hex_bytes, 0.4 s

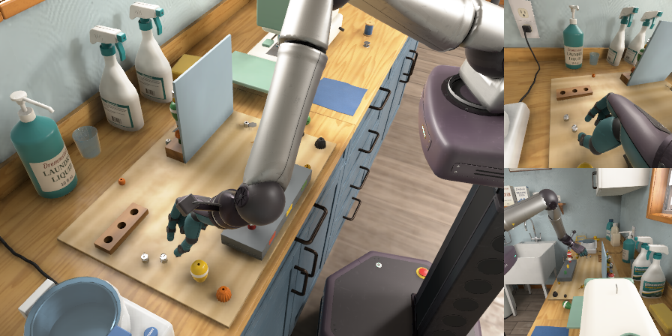R -140 675 492, -44 87 -23, -46 0 89, 13, tips 15 27 124, 15 66 125, 7 44 74, -10 40 66, -22 39 60. Base. Camera 1608, 0 70 72, 100 0 0

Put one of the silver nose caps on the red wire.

83D80F8D8800800800ED480181F7FE8027E27FE7F480380080E7FF8048037FE808800800800
